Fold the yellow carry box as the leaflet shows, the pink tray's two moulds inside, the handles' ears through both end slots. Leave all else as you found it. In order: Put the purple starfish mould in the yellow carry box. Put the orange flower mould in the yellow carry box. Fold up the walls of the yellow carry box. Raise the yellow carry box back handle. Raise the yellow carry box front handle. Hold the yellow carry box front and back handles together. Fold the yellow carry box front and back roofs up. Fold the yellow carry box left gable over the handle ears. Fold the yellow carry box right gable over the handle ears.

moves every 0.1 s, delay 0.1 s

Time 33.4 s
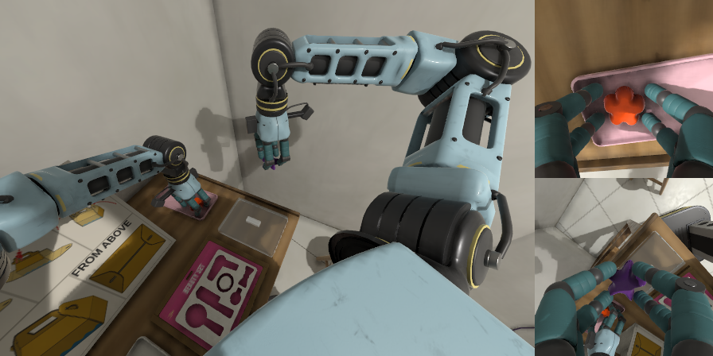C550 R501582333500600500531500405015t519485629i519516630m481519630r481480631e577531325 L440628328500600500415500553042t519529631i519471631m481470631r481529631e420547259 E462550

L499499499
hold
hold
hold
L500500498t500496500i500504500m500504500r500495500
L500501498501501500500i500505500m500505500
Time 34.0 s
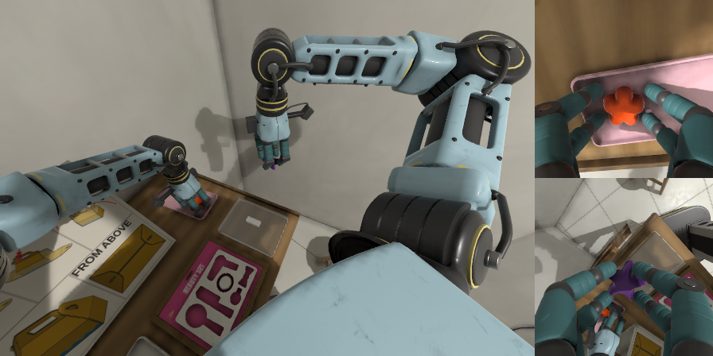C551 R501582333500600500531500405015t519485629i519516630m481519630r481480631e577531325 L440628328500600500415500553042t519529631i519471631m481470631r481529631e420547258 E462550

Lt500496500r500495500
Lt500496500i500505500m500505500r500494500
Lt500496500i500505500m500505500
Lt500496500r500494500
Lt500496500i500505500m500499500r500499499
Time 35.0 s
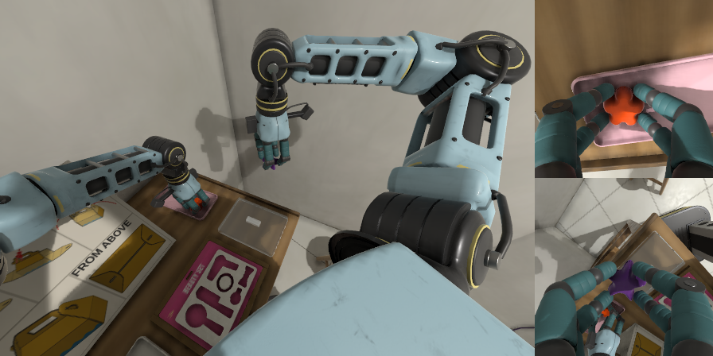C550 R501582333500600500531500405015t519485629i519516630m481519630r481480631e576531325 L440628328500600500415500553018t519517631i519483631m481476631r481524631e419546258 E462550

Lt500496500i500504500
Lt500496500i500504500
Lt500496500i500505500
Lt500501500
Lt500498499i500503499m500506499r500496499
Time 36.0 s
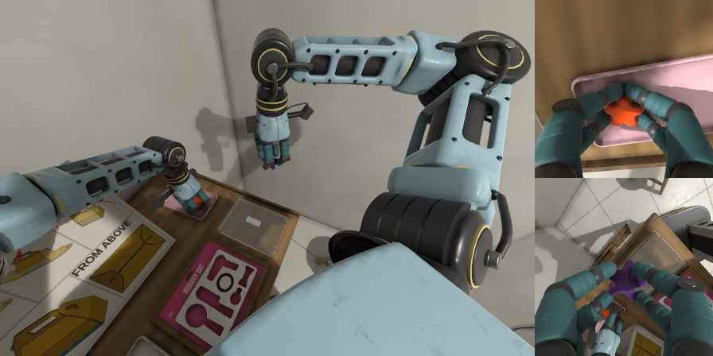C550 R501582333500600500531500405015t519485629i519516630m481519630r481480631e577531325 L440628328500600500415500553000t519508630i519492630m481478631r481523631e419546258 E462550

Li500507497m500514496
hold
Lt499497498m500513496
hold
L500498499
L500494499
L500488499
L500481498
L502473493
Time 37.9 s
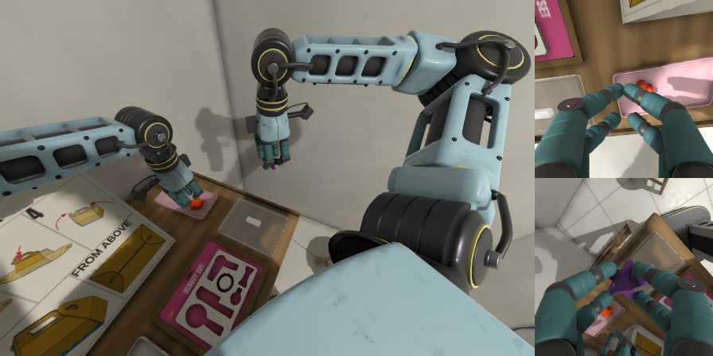C551 R501582333500600500531500405015t519485629i519516630m481519630r481480631e577531325 L445605318500600501415500553000t518506632i519493632m481490631r481511631e414530250 E462550

Lt500529505i500470505m500470505r500529505
Lt500543503i500459503m500456502r500544502
Lt500543499i500457499m500460499r500541499
Lt500527497i500465495m500469495r500531495
Lt500519495i500477495m500481496
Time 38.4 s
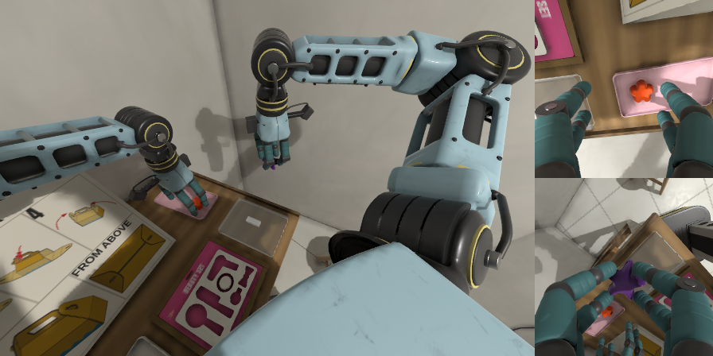C551 R501582333500600500531500405015t519485629i519516630m481519630r481480631e577531325 L445605318500600501415500553085t518553635i519451636m481448635r481553635e414530250 E462550

Lm500489497r500509497
Lm500495498
L499501500500499500500t500494499i500506499m500507499r500494499
L499504503500497500500t500489499i500511499m500511499r500489499
L499507506500495500500t500489499m500511499r500489499
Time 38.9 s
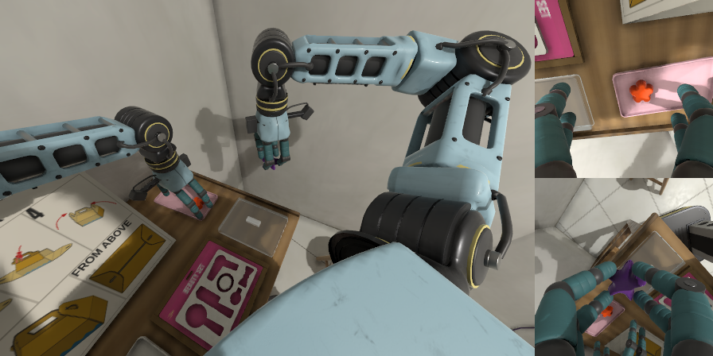C550 R501582333500600500531500405015t519485629i519516630m481519630r481480631e577531325 L444605318500600501415500553107t518561632i519438632m481438632r481562632e414530251 E462550

L498509508500493500500t500489499i500510499m500511499r500489499
L498510508501493500500t500488498i500511500m500512500r500488500
L498509508501493500500t500487491i500512496m500513493r500487493
L498509508501493500500t500484485i500512490m500514488r500487488
L498509508500492500500t500492490i500515484m500515484r500485484
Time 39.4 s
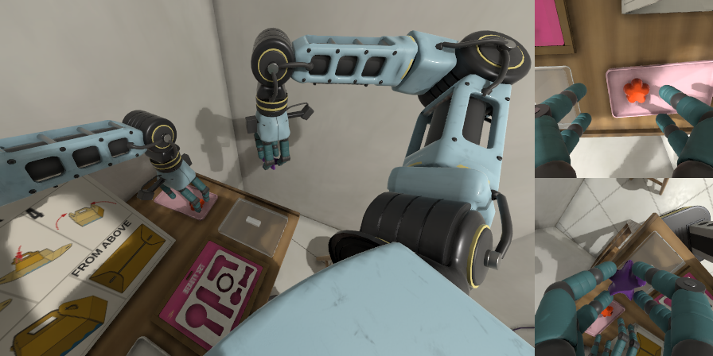C551 R501582333500600500531500405015t519485629i519516630m481519630r481480631e577531325 L444610322500600501410500544069t518541626i519456630m481457628r481543628e416533253 E462550

L498510509500492500500t501494493i500505491m500505492r500495492
L498510509500492500500t501496496i500505493m500505494r500495494
L498510509500493500500t500499500i500499500m500499500r500501500
L498510508500493500500t499497499i500506498m500506498r500494498
L499510508500493500500t499500500i500501500m500501500r500499500
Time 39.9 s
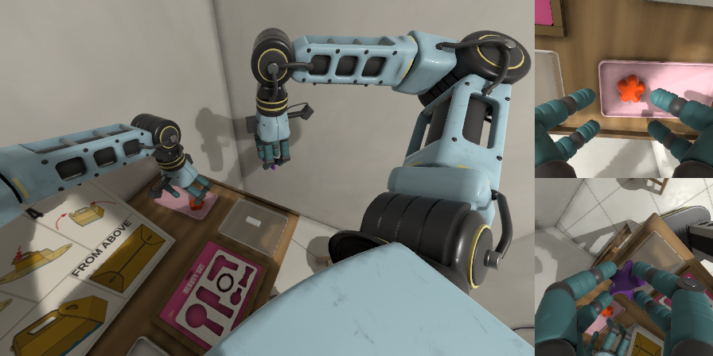C551 R501582333500600500531500405015t519485629i519516630m481519630r481480631e577531325 L443614326500600500406500535050t519532615i519465618m481467616r481533617e419537256 E462550

L498509508501492500500t500496498i500505498m500505498r500495498
L498509508501493500500t500494497i500508497m500508497r500492497
L498508505t500494497i500509497m500509497r500491497
L499507502t500502500i500499498m500498499r500502499
L500506499i500496499
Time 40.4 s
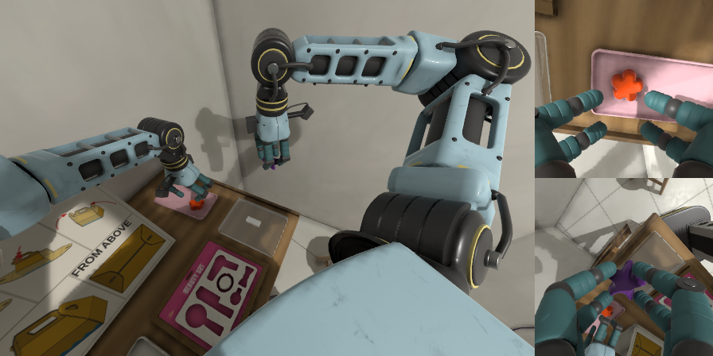C551 R501582333500600500531500405015t519485629i519516630m481519630r481480631e577531325 L442618330500600500403500525035t518525613i519474615m481476614r481524614e422542259 E462550

L500505499
L500505498
L500504499
hold
hold
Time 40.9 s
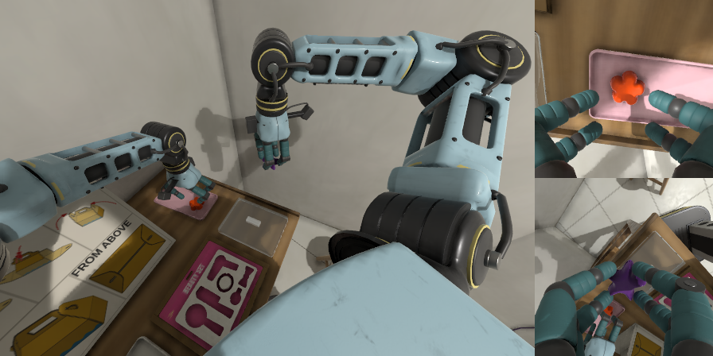C551 R501582333500600500531500405015t519485629i519516630m481519630r481480631e577531325 L442621330500600500403500525044t519530614i519470614m481470614r481530614e422543259 E462550

L500500498
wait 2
L497507506504497499500
L496514512507494499500
L496518511506494499500
L498517505
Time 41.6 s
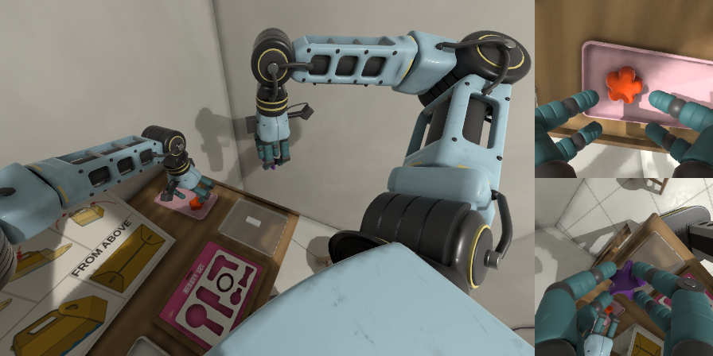C551 R501582333500600500531500405015t519485629i519516630m481519630r481480631e577531325 L441624333501600504402500521044t519530614i519470614m481470614r481530614e422545259 E462550

L499516501
L500514499501500500500
L500510499
hold
hold
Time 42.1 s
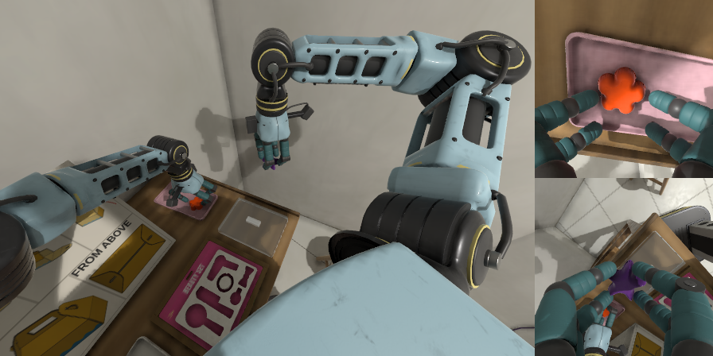C551 R501582333500600500531500405015t519485629i519516630m481519630r481480631e577531325 L441630334501600506402500519044t519530614i519470614m481470614r481530614e423549260 E462550

hold
hold
hold
L500500498
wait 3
L500500499
hold
hold
L500500498
hold
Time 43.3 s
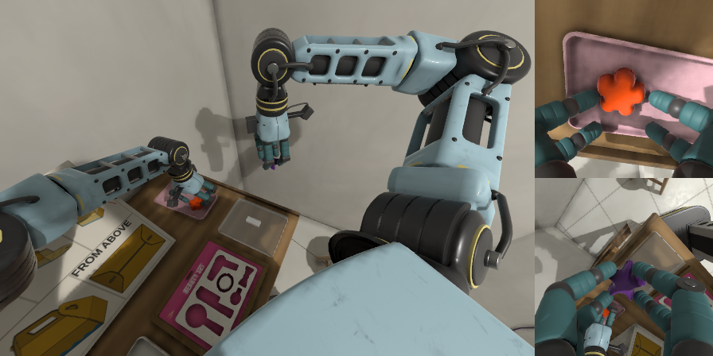C551 R501582333500600500531500405015t519485629i519516630m481519630r481480631e577531325 L441631334501600506402500519044t519530614i519470614m481470614r481530614e423550260 E462550

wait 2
L500500499
L500502499
L500503498
hold
L500502498
hold
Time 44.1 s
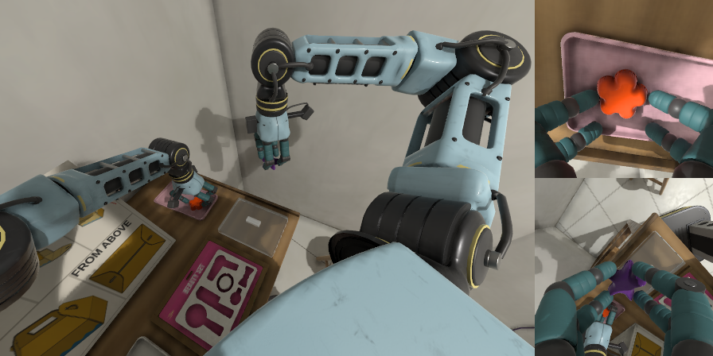C551 R501582333500600500531500405015t519485629i519516630m481519630r481480631e577531325 L441632334501600506402500519044t519530614i519470614m481470614r481530614e424550260 E462550

hold
hold
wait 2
Lt500496497i500504497m500504497r500496497
hold
Lt500497497i500503497m500503497r500497497
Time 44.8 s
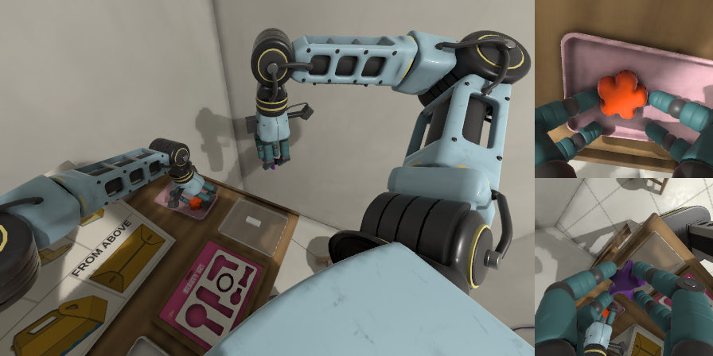C550 R501582333500600500531500405015t519485629i519516630m481519630r481480631e576531325 L441632334501600506402500519042t519529614i519471613m481471613r481529614e424551260 E462550

Lt500501500i500499500m500502497r500498497
Lt500501501i500499501m500502498r500497498
Lm500503499
Lm500504499r500496499
L500500499m500504499r500496499
Lm500505500r500495500
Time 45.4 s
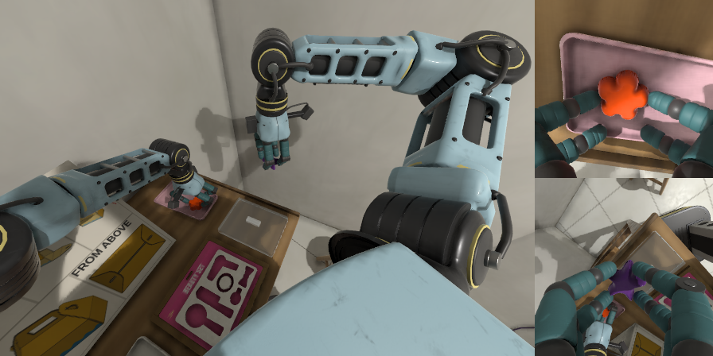C551 R501582333500600500531500405015t519485629i519516630m481519630r481480631e577531325 L441632334501600506402500519041t519528613i519471613m481476610r481524609e424551260 E462550

Lm500505500r500495500
Lm500505500r500495500
Lm500505500r500495500
Lm500505500r500495500
Lm500505500r500495500
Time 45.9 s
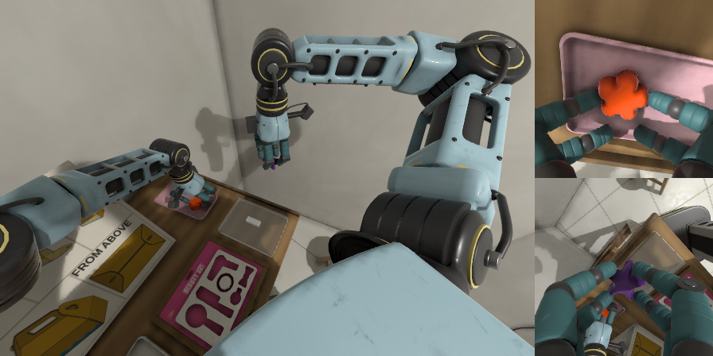C550 R501582333500600500531500405015t519485629i519516630m481519630r481480631e577531325 L441632334501600506402500519041t519528613i519472613m481483609r481517609e424551260 E462550

Lm500505500r500495500
Lm500505500r500495500
Lm500505500r500495500
Lm500505500r500495500
Lm500505500r500495500
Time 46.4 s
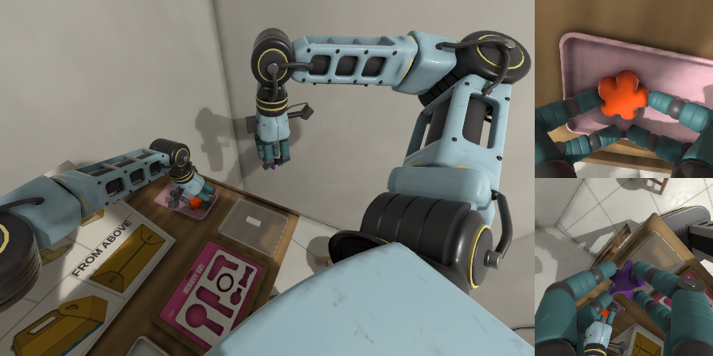C550 R501582333500600500531500405015t519485629i519516630m481519630r481480631e577531325 L441632334501600506402500519040t519528613i519472613m481490609r481510609e424551260 E462550

Lt500499499i500502499m500501499r500499499
Lt500497499i500505499m500502498r500498498
Lt500496499i500506498m500502497r500498497
Lt500496499m500503498r500497498
Li500505498m500503498r500497498
L499501498
hold
L500500498
hold
L500500499
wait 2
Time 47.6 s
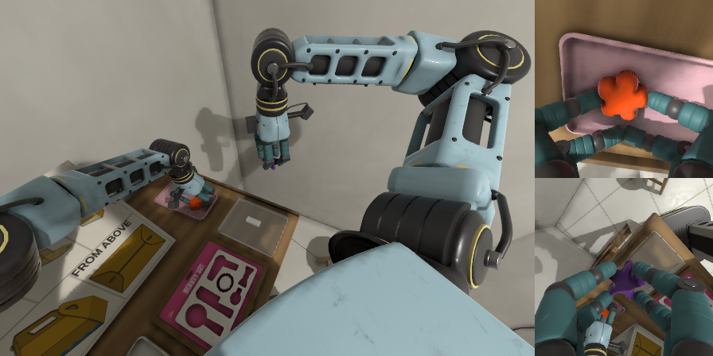C551 R501582333500600500531500405015t519485629i519516630m481519630r481480631e577531325 L441632334501600506402500519037t519527612i519473612m481494608r481506608e424551260 E462550

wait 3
L500498499
L500497499
L500495498
L500495498
L500496498
hold
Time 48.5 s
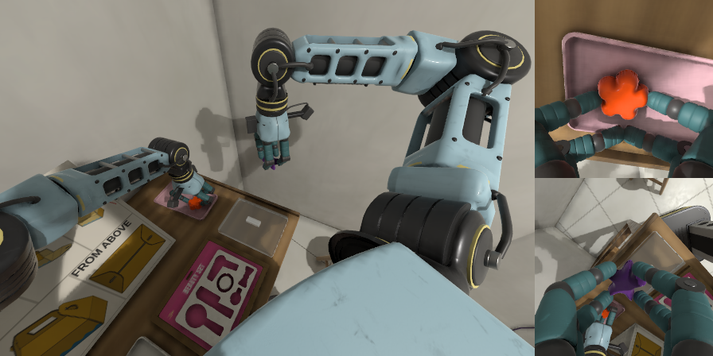C551 R501582333500600500531500405015t519485629i519516630m481519630r481480631e577531325 L441631334501600506402500519037t519527612i519473612m481494608r481506608e423550260 E462550

hold
hold
L500489498
L500479497
L503466489
L506459479
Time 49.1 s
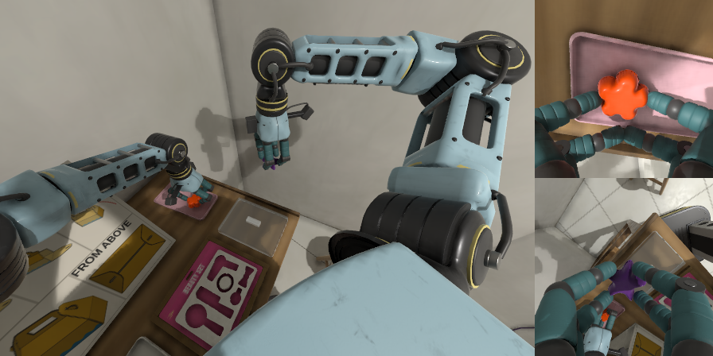C551 R501582333500600500531500405015t519485629i519516630m481519630r481480631e577531325 L441628334501600507402500519037t519527612i519473612m481494608r481506608e423548260 E462550

L508454472
L508452469
L509452468
L509454469499501500500
L509460471499505500500
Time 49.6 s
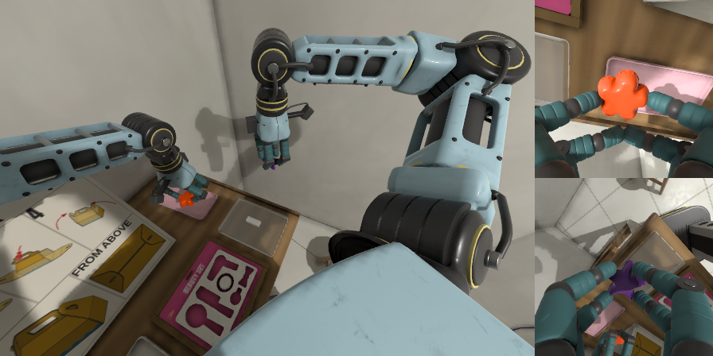C550 R501582333500600500531500405015t519485629i519516630m481519630r481480631e577531325 L445607323501600508402499519037t519527612i519473612m481494608r481506608e415532252 E462550

L508467474499509500500
L506475479499515499500
L504482483499520499500
L503486486499523500500
L503487487500523500500
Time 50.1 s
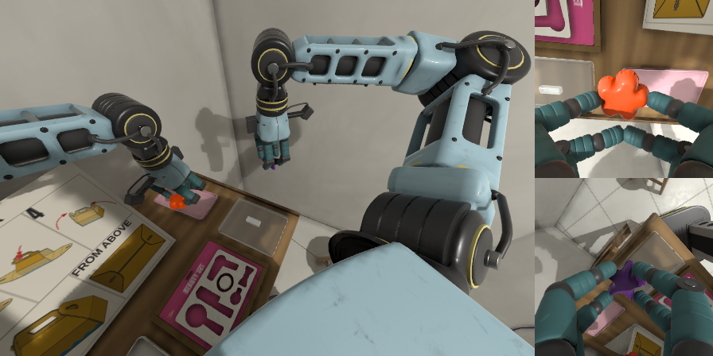C550 R501582333500600500531500405015t519485629i519516630m481519630r481480631e577531325 L447596314502600507406500534037t519527612i519473612m481494608r481506608e411523245 E462550

L504487486500523500500
L504488485500523500500
L504488485500524500500
L504488486499524500500
L504488486499523500500
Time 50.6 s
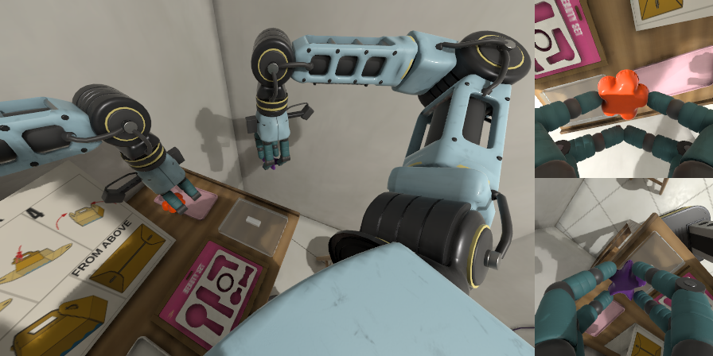C550 R501582333500600500531500405015t519485629i519516630m481519630r481480631e577531325 L449590308504600506426499567037t519527612i519473612m481494608r481506608e407522241 E462550

L504489486500523500500
L504489485500523500500
L504488485500523500500
L504488485500523500500
L504489487500522500500e497498495
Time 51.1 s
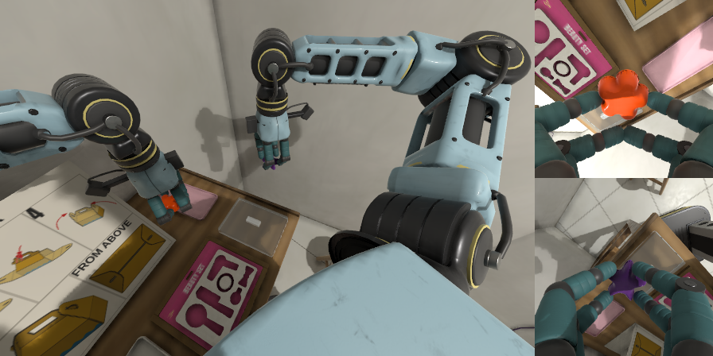C550 R501582333500600500531500405015t519485629i519516630m481519630r481480631e577531325 L451586303506600504450499587037t519527612i519473612m481494608r481506608e405522238 E462550

L502493490500516500500
L501496494
hold
hold
hold
B500502501
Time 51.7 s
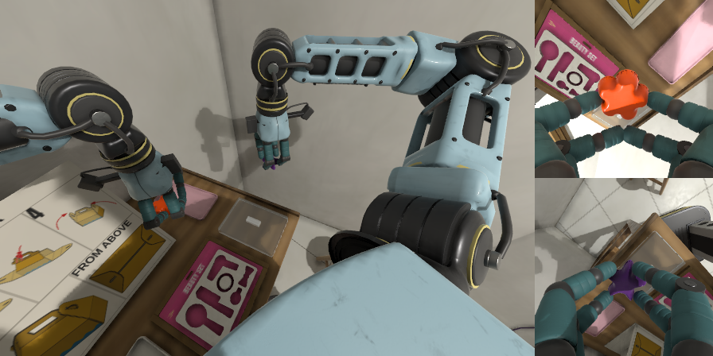C550 R501582333500600500531500405015t519485629i519516630m481519630r481480631e577531325 L452583300507600503469499595037t519527612i519473612m481494608r481506608e403521236 E462550

B498507504
B496514508
B495521513
B493529517
B491536521
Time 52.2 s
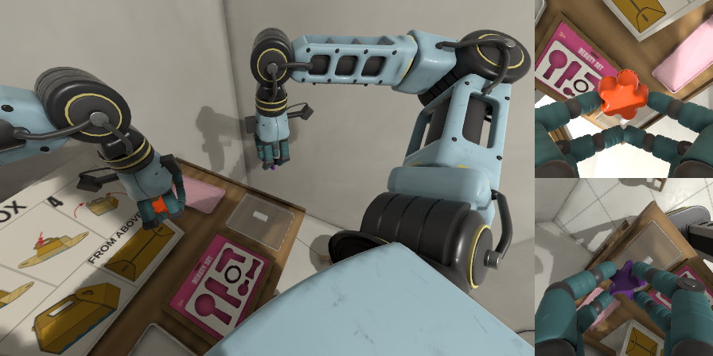C551 R500582332500600500531500405015t519485629i519516630m481519630r481480631e576531325 L452583299506600503469499595037t519527612i519473612m481494608r481506608e402521235 E462550

B489542525
B487548528
B485553531
L500499498 B484558534
B483562537
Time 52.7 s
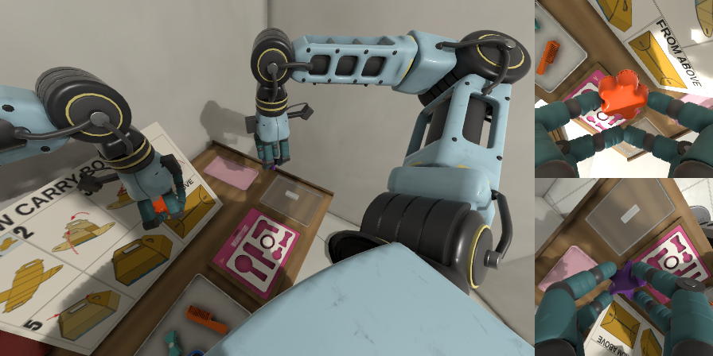C551 R501582333500600500531500405015t519485629i519516630m481519630r481480631e580531326 L452583299507600503469499595037t519527612i519473612m481494608r481506608e405521239 E462550

B482565539
B481568540
B481570541
B481570542
B480570542
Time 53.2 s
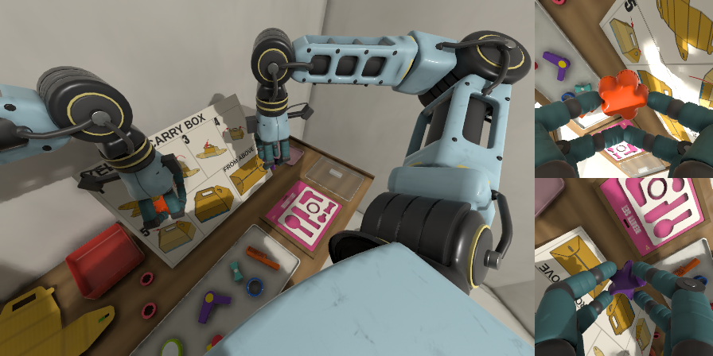C551 R501582333500600500531500405015t519485629i519516630m481519630r481480631e581531327 L452583300507600503469499595037t519527612i519473612m481494608r481506608e406521241 E462550

B480570542
B481569541
B482566539
B483563537
B484559535
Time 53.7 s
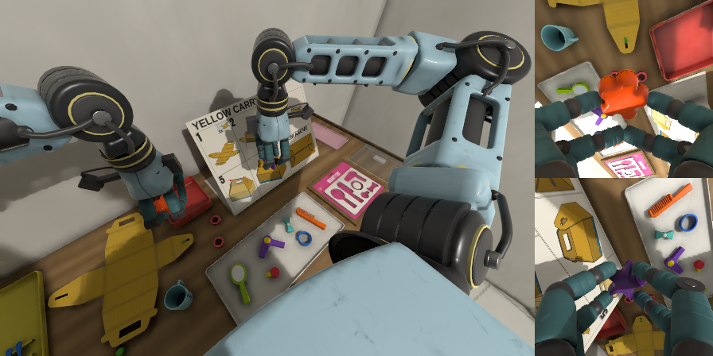C550 R501582333500600500531500405015t519485629i519516630m481519630r481480631e581531327 L452583300507600503469499595037t519527612i519473612m481494608r481506608e407521241 E462550

B485555533
B486550530
B488544526
B490538522
B492531519
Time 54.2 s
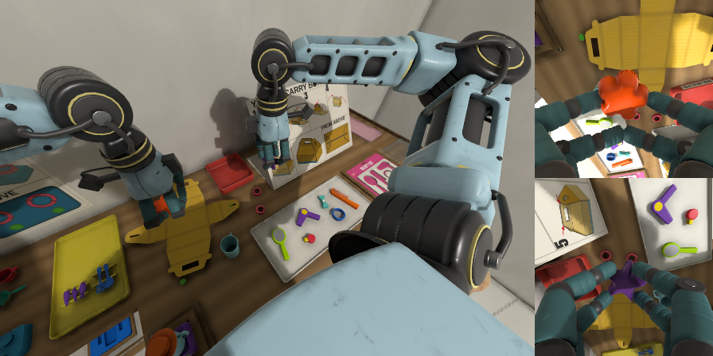C550 R501582333500600500531500405015t519485629i519516630m481518630r481480631e579531327 L452583300507600503469499595037t519527612i519473612m481494608r481506608e406521240 E462550

B494524515
B496517510
B498510505
hold
hold
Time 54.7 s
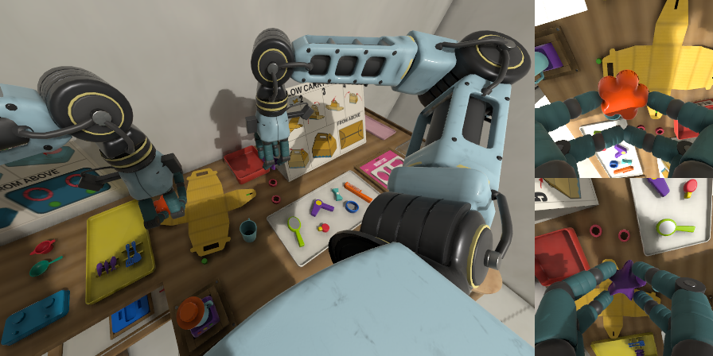C550 R501582333500600500531500405015t519485629i519516630m481518630r481480631e577531326 L452583300507600503469499595037t519527612i519473612m481494608r481506608e404521237 E462550

hold
hold
L499499497500500500500
hold
hold
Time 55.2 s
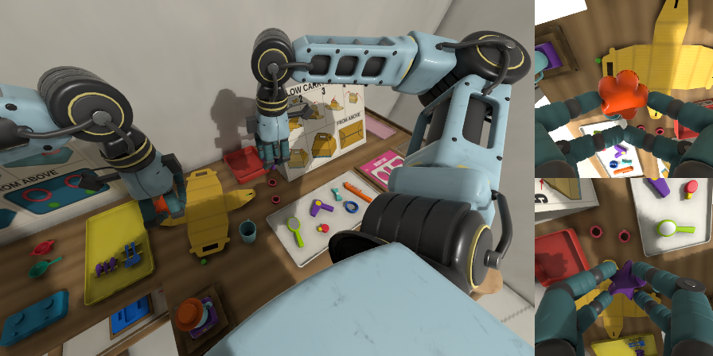C550 R501582333500600500531500405015t519485629i519516630m481518630r481480631e577531325 L452583300507600503469499595037t519527612i519473612m481494608r481506608e404521237 E462550

hold
L497511516
L493523532
L490533545
L490536547500500500500
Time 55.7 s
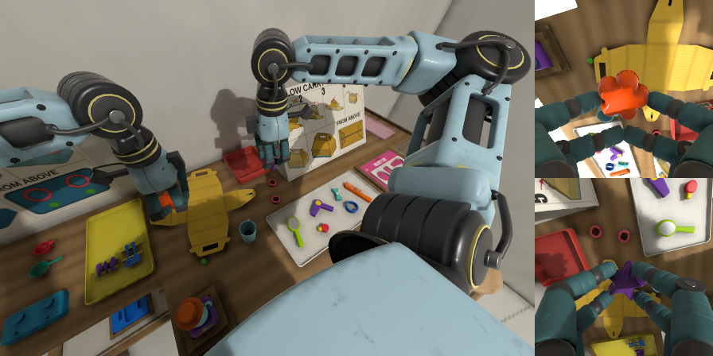C550 R501582333500600500531500405015t519485629i519516630m481518630r481480631e577531326 L451587307507600502469500595037t519527612i519473612m481494608r481506608e405523240 E462550

L492539542
L493541533
L495543523
L496544515
L497544511
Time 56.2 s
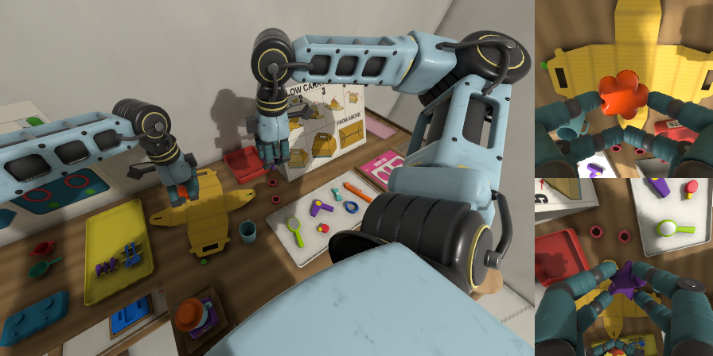C551 R501582333500600500531500405015t519485629i519516630m481518630r481480631e577531325 L448605322507600501469501595037t519527612i519473612m481494608r481506608e412535252 E462550

L497545508
L498545507
L499542506
L499529504
hold
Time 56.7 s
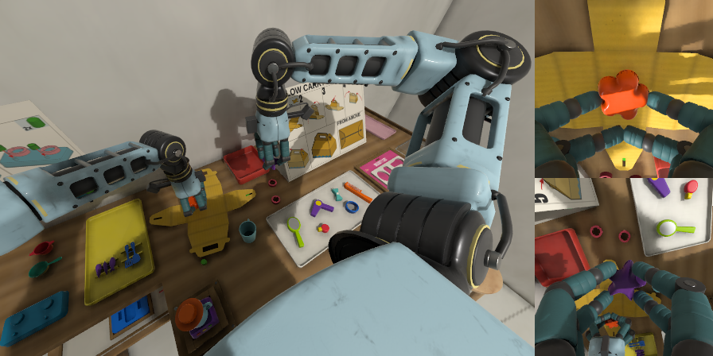C551 R501582333500600500531500405015t519485629i519516630m481518630r481480631e577531325 L447623326507600501469501595037t519527612i519473612m481494608r481506608e415546256 E462550

hold
L500501499
hold
hold
L500507499
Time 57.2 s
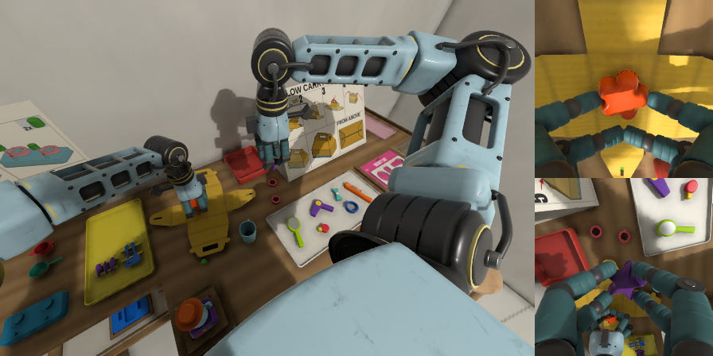C550 R501582333500600500531500405015t519485629i519516630m481518630r481480631e577531325 L447626326507600502469500595037t519527612i519473612m481494608r481506608e416549257 E462550

L501515499
L501519499
L500517498t500498499i500503499m500502499r500498499
L499511498t500499500i500501500m500501500r500499500
Lt500501501i500499501m500499500r500501500
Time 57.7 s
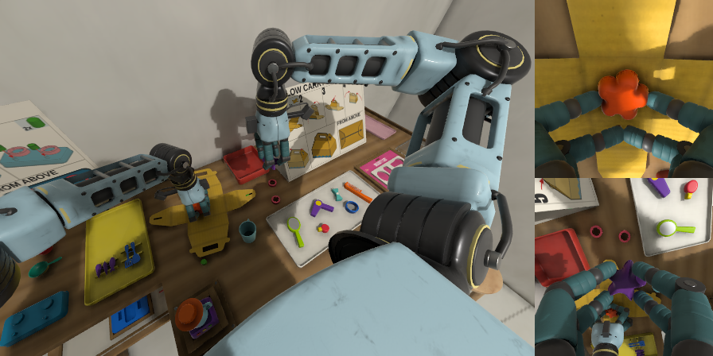C551 R501582333500600500531500405015t519485629i519516630m481518630r481480631e577531325 L447632326507600502469500595038t519527612i519473612m481494608r481506608e417552257 E462550

Lt500504504i500496504m500497500r500503500
Lt500506506i500493506m500495500r500505500
L500500499t500513514i500486514m500481503r500519503
Lt500514514i500485515m500477507r500523507
Lt500516512i500484513
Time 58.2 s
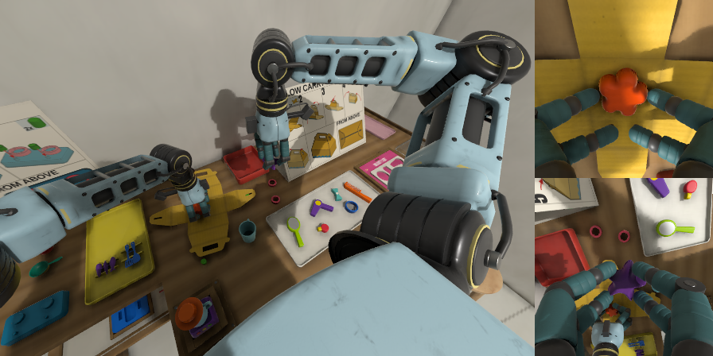C550 R501582333500600500531500405015t519485629i519516630m481518630r481480631e576532326 L446631327506600503469499595044t519530621i519469620m481483610r481517610e417552258 E462550

Lt500519508i500482509
Lt500511500i500489500
Lt500505492i500493493
Lt500504491i500494491
Lt500501492i500497493
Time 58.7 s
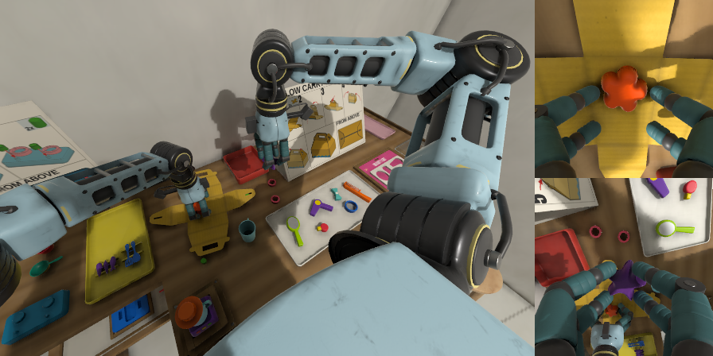C550 R501582333500600500531500405015t519485629i519516630m481518630r481480631e576531326 L446631327505600502469500595049t519533622i519468622m481468615r481532615e417551259 E462550

Lt500502498i500496500m500501500r500499500
Lt500501500i500502500m500504499r500496499
Lt500498501i500505500m500506499r500494499
Lt500498500
Li500504500m500506496r500494496
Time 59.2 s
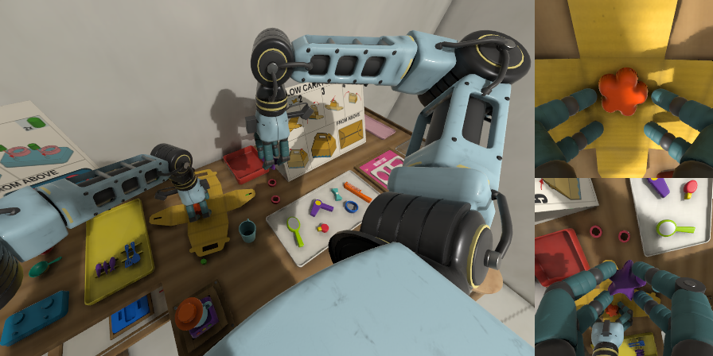C550 R501582333500600500531500405015t519485629i519516630m481518630r481480631e576531326 L446632327506600502469500595049t519533618i519467617m481472615r481528615e417552258 E462550

hold
Lt500499500i500502500m500502497r500498497
Lt500500501i500500501m500499499r500501499
Lt500501501i500499501
Li500498501m500497501r500503501
L499495498t500502501i500497501
L497479497m500498501r500502501
R489503498 L489468492501500495500i500497501
